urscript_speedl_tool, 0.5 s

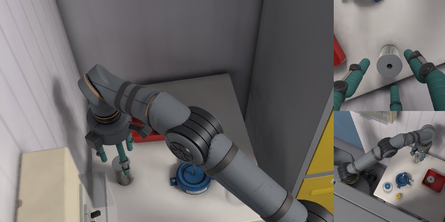R -179 976 593, 0 100 0, 44 0 -90, 71. Camera 1089, -4 79 61, 100 5 0

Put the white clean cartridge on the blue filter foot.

speedl(in_tool([-0.001, 0.001, 0.075, 0.00, 0.00, 0.00]), a=5)
rq_move(114)
